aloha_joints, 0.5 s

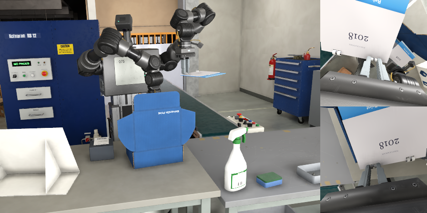R joints 114 -8 -118 103 -55 18 25, 430 29 225, -2 0 -100, -8 -100 0, 18. L joints 143 25 -117 111 -71 43 17, 452 199 462, 0 0 -100, 42 -91 0, 18. Torso joints 704. Base. Camera 1788 -453 626, -91 34 -23, 36 93 -3
[2.488, 0.444, -2.042, 1.944, -1.245, 0.745, 0.289, 0.16, 1.990, -0.139, -2.052, 1.797, -0.953, 0.306, 0.435, 0.16, 0.704, 0.000, 0.000, 0.000]

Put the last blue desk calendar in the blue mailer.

[2.490, 0.445, -2.041, 1.947, -1.245, 0.744, 0.290, 0.00, 1.688, -0.191, -2.150, 1.507, -0.956, 0.240, 0.222, 0.00, 0.704, 0.000, 0.000, 0.000]
